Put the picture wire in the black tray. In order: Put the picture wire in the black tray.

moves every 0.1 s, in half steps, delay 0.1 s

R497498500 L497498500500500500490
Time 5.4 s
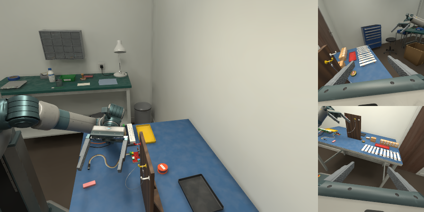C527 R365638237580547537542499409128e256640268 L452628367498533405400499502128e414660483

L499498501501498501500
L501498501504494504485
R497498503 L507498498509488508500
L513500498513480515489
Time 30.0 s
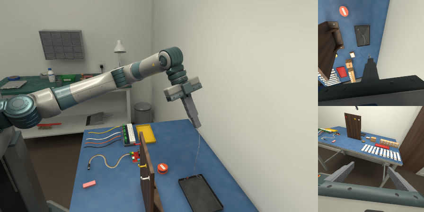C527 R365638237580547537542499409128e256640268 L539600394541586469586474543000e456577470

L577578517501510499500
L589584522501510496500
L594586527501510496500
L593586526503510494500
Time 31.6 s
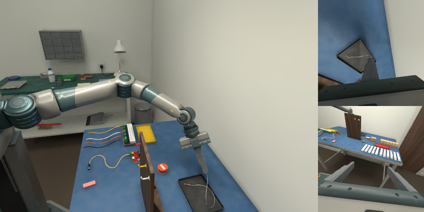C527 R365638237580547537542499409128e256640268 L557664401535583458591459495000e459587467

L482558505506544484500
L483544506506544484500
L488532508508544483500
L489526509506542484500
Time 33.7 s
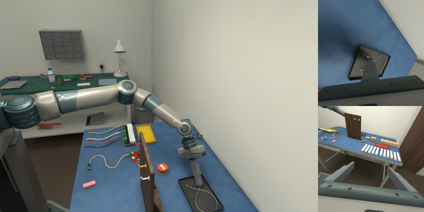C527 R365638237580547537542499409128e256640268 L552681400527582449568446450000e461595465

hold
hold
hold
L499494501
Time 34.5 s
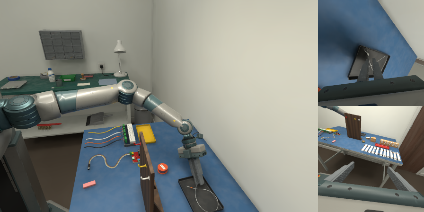C527 R365638237580547537542499409128e256640268 L552679400527582449568447450025e460594465

L487408520
L481394529500500500510
L479388538
L477392539
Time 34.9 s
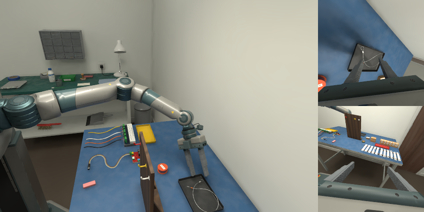C527 R365638237580547537542499409128e256640268 L551666403527582449568447450060e457591471

L480412533
L485438525e487492518
L491464513
hold
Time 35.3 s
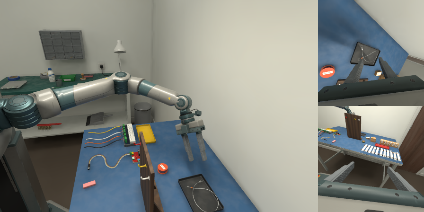C527 R365638237580547537542499409128e256640268 L548651408527582449568447450060e452587477

hold
hold
hold
hold
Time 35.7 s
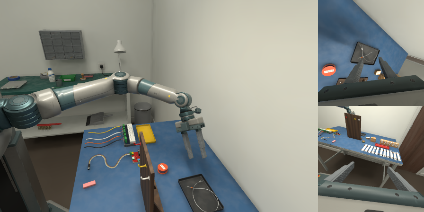C527 R366638237580547537542499409128e256640268 L548649409526582449568447450060e452587477

hold
hold
hold
hold
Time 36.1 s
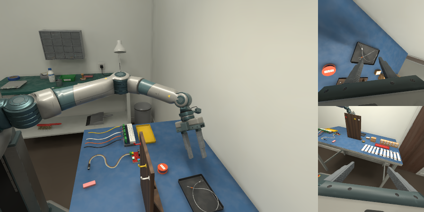C527 R365638237580547537542499409128e256640268 L548649409526582449568447450060e452587477

hold
hold
hold
hold
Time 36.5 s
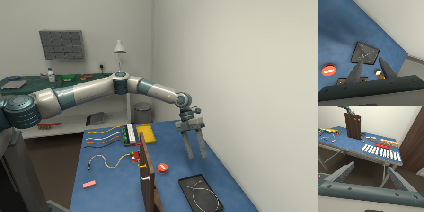C527 R365638237580547537542499409128e256640268 L548649409526582449568447450060e452587477

hold
hold
hold
hold
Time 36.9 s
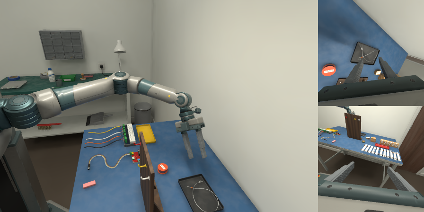C527 R365638237580547537542499409128e256640268 L548649409526582449568447450060e452587477

done
